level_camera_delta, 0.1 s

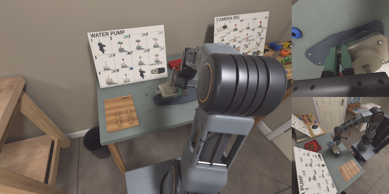R 172 491 473, -3 100 1, -100 -3 3, 9. Base. Head -14 49. Camera 590, 0 75 66, 100 0 0

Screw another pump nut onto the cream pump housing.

R500500501500501500510
